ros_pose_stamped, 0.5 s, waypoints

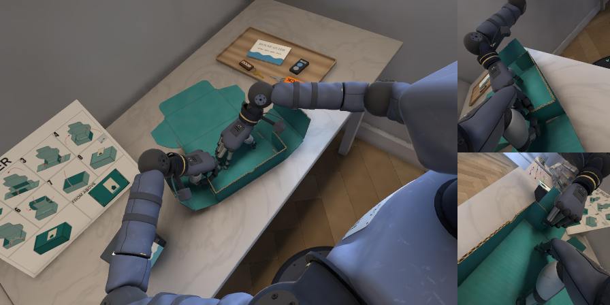R 526 9 15, 2 2 -100, 1 100 2, 96, tips 16 -10 123, 21 104 125, 2 109 124, -12 107 122, -28 103 103. L 496 138 48, 0 0 -100, 0 100 0, 0, tips 16 -37 105, 19 -51 107, 7 -46 63, -10 -43 56, -22 -42 51. Base. Camera 88 238 811, 50 -22 -84, -58 -81 -13
right_pose: {position: {x: 0.5261, y: 0.0092, z: 0.0146}, orientation: {x: 0.004, y: 1.000, z: 0.008, w: 0.009}}
right_gripper: {position: 0.0960}
right_thumb: {thumb_x: 0.0157, thumb_y: -0.0098, thumb_z: 0.1227}
right_index: {index_x: 0.0210, index_y: 0.1042, index_z: 0.1247}
right_middle: {middle_x: 0.0024, middle_y: 0.1094, middle_z: 0.1241}
right_ring: {ring_x: -0.0123, ring_y: 0.1069, ring_z: 0.1217}
right_little: {little_x: -0.0276, little_y: 0.1025, little_z: 0.1032}
left_pose: {position: {x: 0.4965, y: 0.1377, z: 0.0478}, orientation: {x: -0.002, y: -1.000, z: 0.002, w: 0.001}}
left_gripper: {position: 0.0000}
left_thumb: {thumb_x: 0.0161, thumb_y: -0.0366, thumb_z: 0.1052}
left_index: {index_x: 0.0194, index_y: -0.0511, index_z: 0.1071}
left_middle: {middle_x: 0.0067, middle_y: -0.0456, middle_z: 0.0629}
left_ring: {ring_x: -0.0101, ring_y: -0.0427, ring_z: 0.0561}
left_little: {little_x: -0.0217, little_y: -0.0416, little_z: 0.0512}
base: {forward: 0.0000, left: 0.0000, turn_left: 0.000}

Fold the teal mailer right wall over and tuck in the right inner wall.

right_pose: {position: {x: 0.5223, y: 0.0063, z: 0.0012}, orientation: {x: 0.001, y: 1.000, z: 0.000, w: 0.000}}
right_gripper: {position: 0.0863}
right_thumb: {thumb_x: 0.0178, thumb_y: -0.0085, thumb_z: 0.1230}
right_index: {index_x: 0.0210, index_y: 0.1060, index_z: 0.1246}
right_middle: {middle_x: 0.0077, middle_y: 0.1028, middle_z: 0.1267}
right_ring: {ring_x: -0.0122, ring_y: 0.1070, ring_z: 0.1217}
right_little: {little_x: -0.0278, little_y: 0.1042, little_z: 0.1021}
left_pose: {position: {x: 0.4961, y: 0.1385, z: 0.0416}, orientation: {x: -0.002, y: -1.000, z: -0.001, w: 0.002}}
left_gripper: {position: 0.0157}
left_thumb: {thumb_x: 0.0167, thumb_y: -0.0242, thumb_z: 0.1067}
left_index: {index_x: 0.0172, index_y: -0.0670, index_z: 0.1071}
left_middle: {middle_x: 0.0067, middle_y: -0.0437, middle_z: 0.0685}
left_ring: {ring_x: -0.0101, ring_y: -0.0407, ring_z: 0.0606}
left_little: {little_x: -0.0217, little_y: -0.0406, little_z: 0.0542}
base: {forward: -0.0002, left: 0.0000, turn_left: 0.000}
